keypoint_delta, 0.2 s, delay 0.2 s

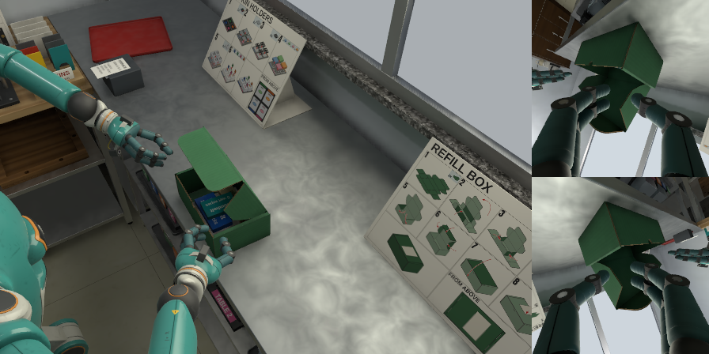R -119 814 605, 14 40 91, -92 -27 26, 29, tips 0 -24 146, 12 22 147, -12 22 147. L -266 811 867, 85 40 -34, 25 27 93, 29, tips 0 24 145, 12 -22 147, -12 -22 147. Base. Camera 948, 0 72 70, 100 0 0

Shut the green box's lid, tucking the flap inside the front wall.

R507495500498514493490510496t500500500i500500500m500500500 L502488500497510505494510496t500501500i500498499m500498500 B500500500
